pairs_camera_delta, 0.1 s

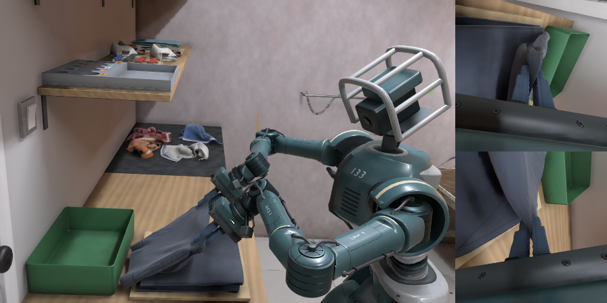R -75 164 1328, -79 60 16, -62 -74 -27, 6. L -72 232 1123, -78 60 18, -62 -74 -26, 8. Base. Camera 1516, 6 -95 -31

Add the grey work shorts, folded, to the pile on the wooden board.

R: position x=+14 y=+12 z=+5 rotation rx=+0.2 ry=-0.3 rz=+0.9 grip=-1 | L: position x=+14 y=+13 z=+4 rotation rx=+0.1 ry=-0.4 rz=+1.1 grip=-1 | base forward=+0 left=+0 turn_left=+0.0
